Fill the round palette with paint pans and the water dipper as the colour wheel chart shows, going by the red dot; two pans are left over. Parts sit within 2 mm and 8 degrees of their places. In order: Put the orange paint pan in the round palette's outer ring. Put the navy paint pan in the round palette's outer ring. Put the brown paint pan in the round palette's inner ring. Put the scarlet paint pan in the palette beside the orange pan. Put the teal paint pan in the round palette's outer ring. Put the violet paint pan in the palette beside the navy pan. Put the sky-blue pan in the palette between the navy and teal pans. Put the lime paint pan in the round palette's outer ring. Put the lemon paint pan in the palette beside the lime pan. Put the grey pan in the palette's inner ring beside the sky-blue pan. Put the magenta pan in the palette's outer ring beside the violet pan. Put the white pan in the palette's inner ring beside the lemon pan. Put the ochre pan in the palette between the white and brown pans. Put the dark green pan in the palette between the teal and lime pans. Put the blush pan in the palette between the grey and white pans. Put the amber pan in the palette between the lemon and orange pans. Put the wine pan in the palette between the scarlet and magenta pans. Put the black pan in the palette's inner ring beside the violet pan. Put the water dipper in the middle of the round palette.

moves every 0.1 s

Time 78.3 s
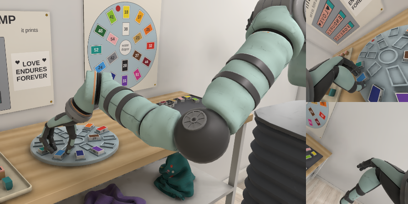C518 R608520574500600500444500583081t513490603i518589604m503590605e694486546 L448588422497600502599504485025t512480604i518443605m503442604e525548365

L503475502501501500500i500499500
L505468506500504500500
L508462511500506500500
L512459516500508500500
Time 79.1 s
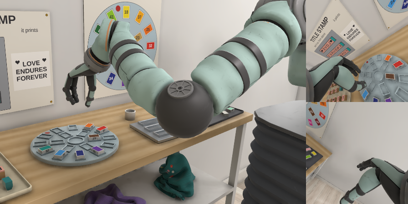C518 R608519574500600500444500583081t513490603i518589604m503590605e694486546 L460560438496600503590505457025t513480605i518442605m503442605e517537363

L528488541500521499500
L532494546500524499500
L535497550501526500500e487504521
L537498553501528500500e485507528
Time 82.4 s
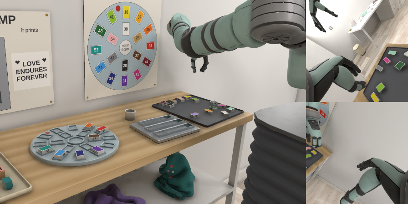C518 R608524575500600500444500583081t513490603i518589604m503590605e695488546 L549563558504600502412504453025t513480605i518442605m503442605e534524477

R499524500499500499500e498520504 L499524500e497531504
R499524500e498522505 L499524499e495534502
R500520499e499521504 L499520498e493531501
R500517497e499520504 L500517497e493528501
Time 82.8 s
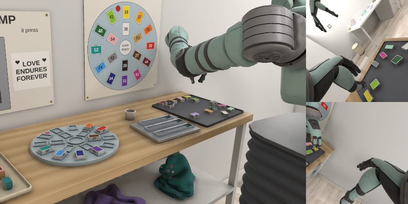C518 R608535575501600499444502583081t513490603i518589604m503590605e695497547 L549574558504600501412504453025t513480605i518442605m503442605e531539477

R500516497e499520504 L501516497e493527502
R500516498e499521504 L501516498e492527503
R500517498e499522504 L500517499e491527503
R500514498e499521504 L500514499e489526503
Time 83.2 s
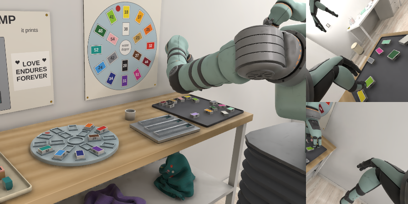C518 R608544575501600499444501583081t513490603i518589604m503590605e695506549 L549582558504600501412504453025t513480605i518442605m503442605e527552478

R500507498501500501500e499518504 L500506498501500501500e488521502
R501499497 L500499497e492508501
L500496497
R501497497
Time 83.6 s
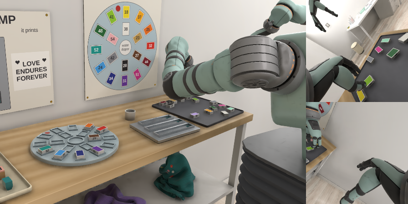C518 R608544574500600500444500583081t513490603i518589604m503590605e696510549 L549583558503600502412504453025t513480605i518442605m503442605e523558478

hold
hold
hold
L500499499e492491500
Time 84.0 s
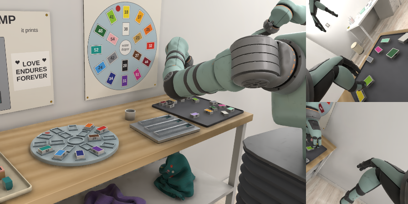C518 R608545575500600500444500583081t513490603i518589604m503590605e695510549 L549583558504600502412504453025t513480605i518442605m503442605e523557478

Le484482498
Le484479498
Le486478499
Le488477500
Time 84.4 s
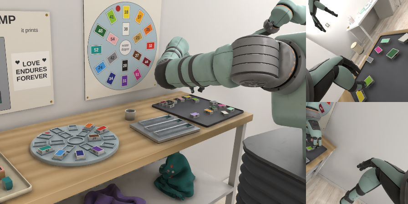C518 R608545574500600500444500583081t513490603i518589604m503590605e695510549 L549583558503600502412504453025t513480605i518442605m503442605e516549477

Le491478500
hold
Le500495501
hold
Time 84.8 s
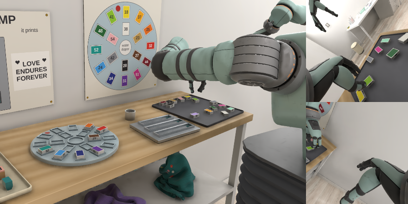C518 R608545575500600500444500583081t513490603i518589604m503590605e695510549 L549583558503600502412504453025t513480605i518442605m503442605e513542477

hold
hold
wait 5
L500499497
hold
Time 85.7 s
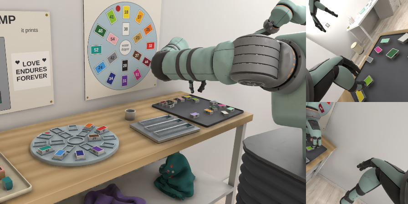C518 R608545575500600500444500583081t513490603i518589604m503590605e695510549 L549583558503600502412504453025t513480605i518442605m503442605e513542477

hold
hold
L499502498
L499505498
L499507497
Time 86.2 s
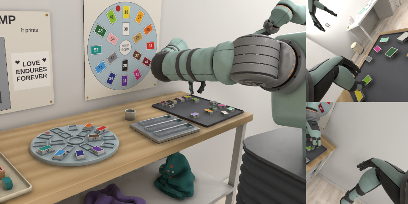C518 R608545575500600500444500583081t513490603i518589604m503590605e695510549 L549585558503600502412504453025t513480605i518442605m503442605e513543476

L499508497
L500510498
L501510499
L501509499
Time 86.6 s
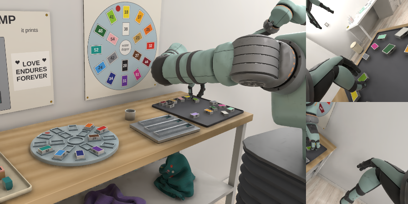C518 R608545575500600500444500583081t513490603i518589604m503590605e695510549 L549589557504600502412504453025t513480605i518442605m503442605e513546476

L500508498t500497500i500502500m500503500
L500505498t500494500i500504500m500505500
L500501499m500505500
Lt500495500i500504500m500505500
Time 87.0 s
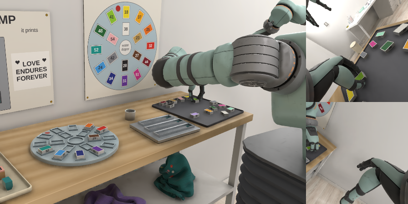C518 R608545575500600500444500583081t513490603i518589604m503590605e695510549 L549592557504600502412504453018t513476605i518445605m503446606e514548476

Lt500500499i500504500m500501500
Lt500495499i500502500m500502499
Lt501489496i500505498m500503498
Lt502482495i500508497m501505498
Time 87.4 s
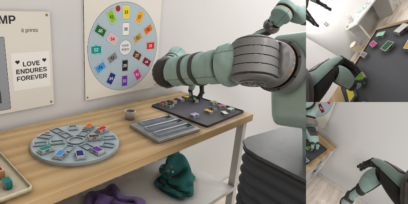C518 R608545575500600500444500583081t513490603i518589604m503590605e695510549 L549592558503600502412504453015t513475604i518447605m503447605e514548476

L500495498
L500491498t501484495i499509497m500506498
L499485498
L498481497t501485495
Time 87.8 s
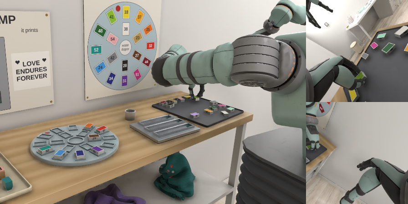C518 R608545575500600500444500583081t513490603i518589604m503590605e695510549 L549589557503600502412504453014t513473604i517447605m503447605e513546476

L496480494500499499500
L493481491500498499500
L488486486500497500500
L484492482500497500500
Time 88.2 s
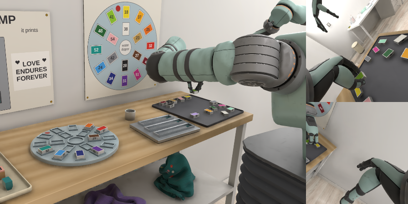C518 R608545575500600500444500583081t513490603i518589604m503590605e695510549 L545582554504600502413504450014t513473604i517447605m503447605e508543472

L479496478500496500500
L475498474500495500500e479499473
L470499470500493499500e478498468
L466499466499492499500
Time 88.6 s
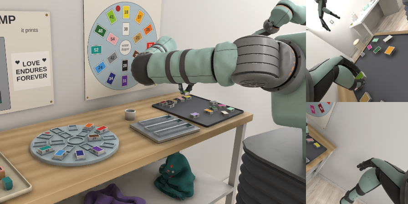C518 R608545575500600500444500583081t513490603i518589604m503590605e695510549 L534581544504600503418505443014t513473604i517447605m503447605e498542460

L462499461499492500500
L458499458500491500500
L455499455500490500500
L453499452499490500500
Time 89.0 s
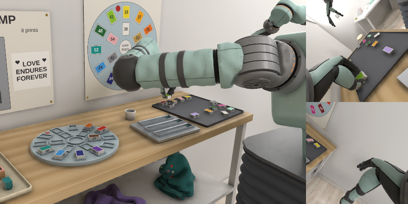C518 R608545574500600500444500583081t513490603i518589604m503590605e695510549 L515581526503600504427505432014t513473604i517447605m503447605e488541438

L451499451499489499500
L451499451499489499500
L451499451499489500500
L451499451499489500500e502484458
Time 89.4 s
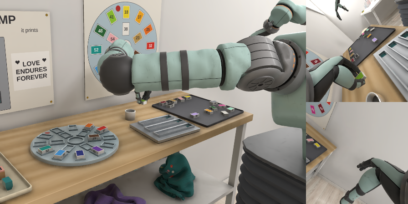C518 R608545574500600500444500583081t513490603i518589604m503590605e695510549 L492581506503600504439505421014t513473604i517447605m503447605e485536415

L451499451499489500500e504483463
L451499451500489500500e506485468
L452499452500489500500
L453498452499489501500
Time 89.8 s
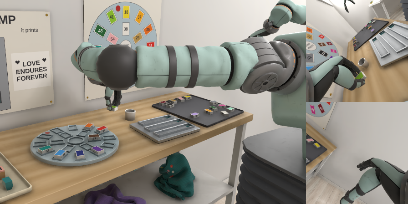C518 R608544574500600500444500583081t513490603i518589604m503590605e695510549 L469581485503600505454505411014t513473604i517447605m503447605e487529399

L454499453499489501500
L456499455499490500500
L460499459499491500500t500485495i500510497
L464499464499492501500e501509498
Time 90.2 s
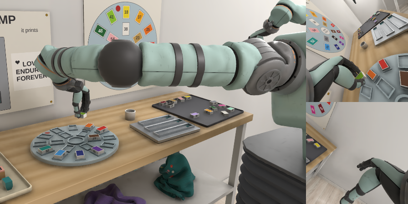C518 R608545574500600500444500583081t513490603i518589604m503590605e695510549 L448581466502600504468505405014t513473604i517447605m503447605e489526393

L469499468499493501500e499517501
L473499471500493500500e498518504
L477499476500494500500e499515506
L481500480499495501500e498512508
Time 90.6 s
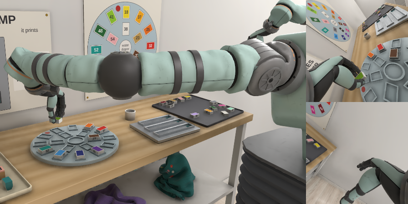C518 R607544574500600500444500583081t513490603i518589604m503590605e695510549 L434581454501600505478505403014t512473604i517447605m503447605e489532394

L486503485499496500500e498513510
L491505490499497500500e497514510
L495510494e499515509
L498513497e500515508
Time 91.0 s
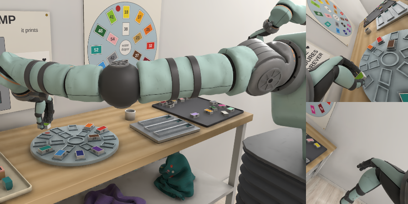C518 R607545574500600500444500583081t513490603i518589604m503590605e695510549 L429584449501600504482504402014t512473604i517447605m503447605e488538397

L500510499e500511506
L501506500
L502502500
hold
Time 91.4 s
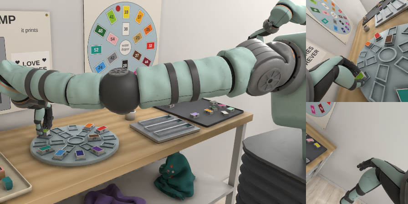C518 R607545574500600500444500583081t513490603i518589604m503590605e695510549 L428588449501600504482504402014t512473604i517447605m503447605e488541398

hold
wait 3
L502498500
L503498501
hold
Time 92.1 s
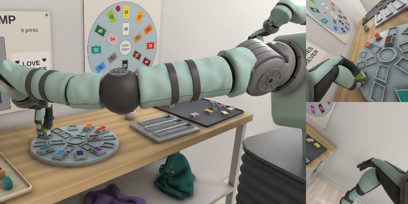C518 R607545574500600500444500583081t513490603i518589604m503590605e695510549 L429588449501600504482504402014t512473604i517447605m503447605e489541398

hold
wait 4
L502499500500501501500
L503500500501502501500
L503501500501501501500
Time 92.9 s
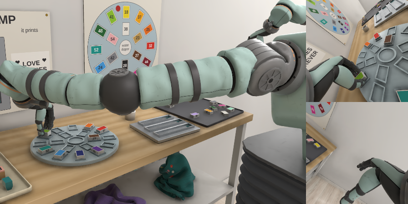C518 R607545574500600500444500583081t513490603i518589604m503590605e695510549 L429589449500600504481504402014t512473604i517447605m503447605e489541397

L502502499
L501502499
L501501500
L502500500
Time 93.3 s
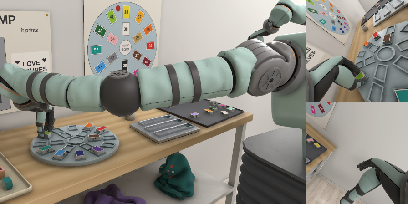C518 R608545574500600500444500583081t513490603i518589604m503590605e695510549 L429590449500600505480505402014t512473604i517447605m503447605e489542397

hold
hold
L501499499t500489496i500507497m501505498
Lt500496499i500502499m500502499
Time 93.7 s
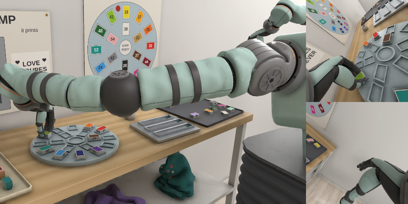C518 R608545574500600500444500583081t513490603i518589604m503590605e695510549 L429590449500600505481505402015t512474604i517447605m503447605e489542397

Lt500501500i500499500m500499500
Li500498500
Lt500501500i500498500m500498500
L501498500t500502500i500497500m500497500
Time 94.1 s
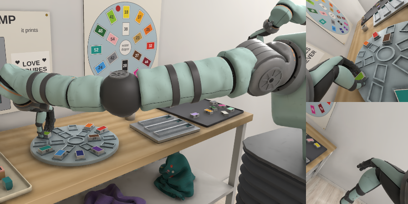C518 R608545574500600500444500583081t513490603i518589604m503590605e695510549 L429590449500600505481504402018t512476605i517445605m503446605e489542397

L501495500t500503500i500497501m500495501
L502491500i500498500m500496500
L503486501t500502500i500499500m500498500
L504483502
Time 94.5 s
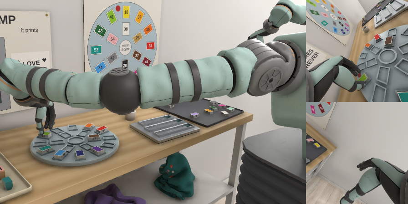C518 R607545574500600500444500583081t513490603i518589604m503590605e695510549 L430586449500600504481504402024t512479605i518442605m503442605e489541396

L508486506500499500500
L511490510500498500500t501501500
L515494515500497500500
L519496519500496500500
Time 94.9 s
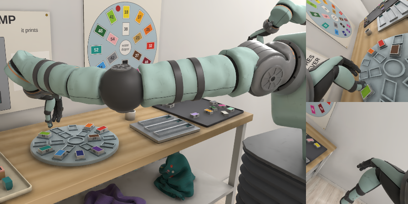C518 R607545574500600500444500583081t513490603i518589604m503590605e695510549 L435583455499600504484504401025t513479604i518442605m503442605e490538392

L523498524500495500500
L527498529501495500500
L532498533501494500500
L536498537501493499500
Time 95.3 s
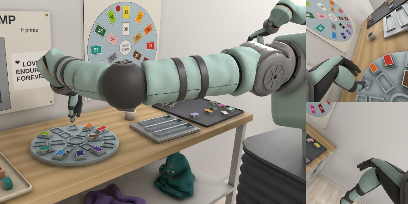C518 R607545574500600500444500583081t513490603i518589604m503590605e695510549 L448583468499600504493503400025t513480604i518442605m503442605e491535388

L539498543501492499500e498491504
L543498547501491500500e494493512
L546497550501490500500e492501519
L547498552501490499500e491512525
